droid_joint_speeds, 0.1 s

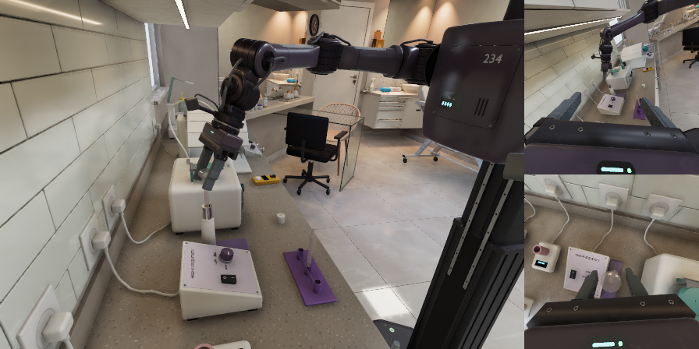R joints 93 13 -96 53 -63 -4 -68, 716 -57 229, 41 14 -90, 33 -94 0, 50. L joints 20 120 -58 110 44 59 -106, 422 354 395, 44 -88 -21, -84 -32 -43, 110. Torso joints 863. Camera 719 525 494, -21 -89 -40, -98 21 4

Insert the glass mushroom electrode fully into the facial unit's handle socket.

[0.03, 0.20, 0.05, 0.37, -0.07, -0.10, 0.13, 0.18, 0.00, 0.01, 0.00, 0.01, 0.00, 0.00, 0.00, 0.00, 0.000]
